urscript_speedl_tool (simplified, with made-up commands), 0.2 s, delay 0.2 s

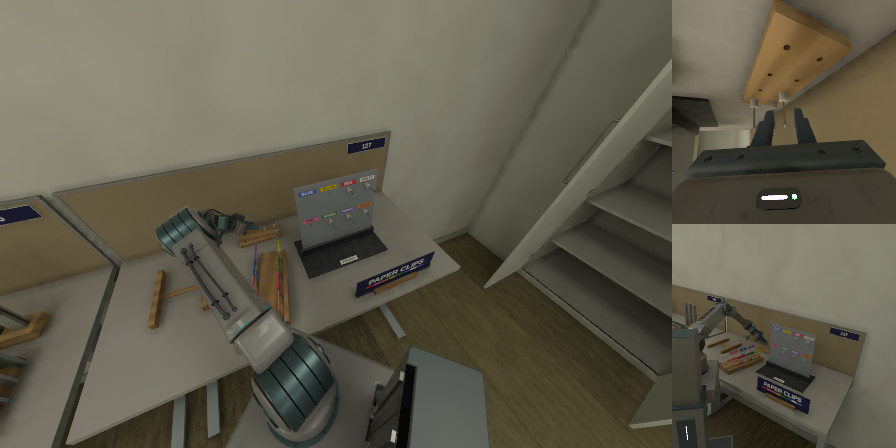R -381 710 754, 44 66 61, -81 0 59, 28. Base. Head -69 43. Camera 787, 0 68 73, 100 0 0

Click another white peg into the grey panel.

speedl(in_tool([-0.001, -0.003, 0.104, 0.00, 0.00, 0.00]), a=5)
rq_move(204)
set_base([0.000, 0.000, 0.00])
set_head([0.00, 0.00])
